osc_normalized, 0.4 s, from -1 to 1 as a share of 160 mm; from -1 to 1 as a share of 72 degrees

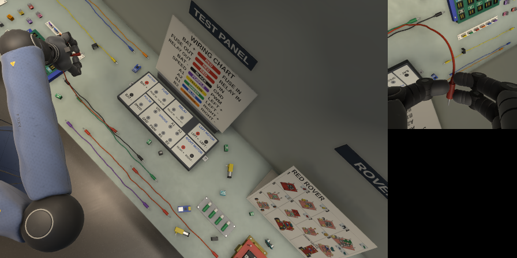R 675 -108 307, 38 36 -85, 14 89 43, 4, tips 0 -16 159, 15 11 160, -15 11 160. Base. Camera 619 -747 1277, 28 17 -94, 83 -53 15

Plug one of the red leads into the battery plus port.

[0.532, -0.159, -0.365, 0.349, 0.128, -0.425, 1.00, 0.000, 0.000, 0.000, 0.000, 0.000, 0.000, 0.000, 0.000, 0.000, 0.000, 0.000, 0.000]
